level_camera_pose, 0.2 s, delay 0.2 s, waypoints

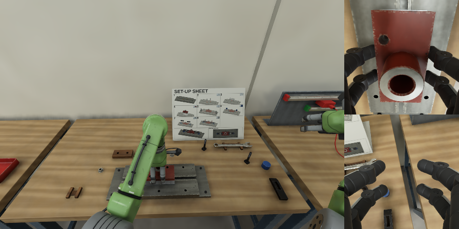R 525 370 443, 11 71 70, 99 0 -15, 39, tips 18 -28 147, 18 28 147, -18 28 147, -18 -28 147. L -56 581 392, 0 100 0, 3 0 -100, 57, tips 18 37 146, 18 -36 146, -18 -36 146, -18 37 146. Base. Camera 657, 0 58 81, 100 0 0
R631592361511571570599500485039t500500500i500500500m500500500r500500500 L486645348500600500503500400057t500500500i500500500m500500500r500500500 B500500500

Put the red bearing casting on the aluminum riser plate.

R631592361511571570599500485040 L486647348500600500503500400042t500471491i500542485m500541485r500458485 B501500500
